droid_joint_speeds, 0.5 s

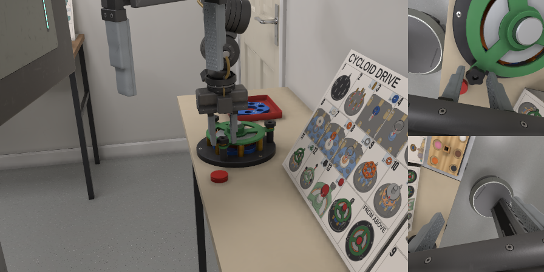R joints 145 28 -122 130 -57 35 -131, 395 -203 378, 0 0 -100, -66 -76 0, 110. L joints 89 52 -115 123 -68 -15 83, 396 337 69, 1 0 -100, 97 26 1, 36. Torso joints 795. Base. Camera 491 -701 511, -12 91 -38, 99 11 -5

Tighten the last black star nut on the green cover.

[0.00, 0.00, 0.00, 0.00, 0.00, 0.00, 0.00, 0.00, -0.02, 0.02, 0.03, 0.00, -0.02, 0.01, 1.06, 0.67, -0.001, 0.000, 0.000, 0.000]
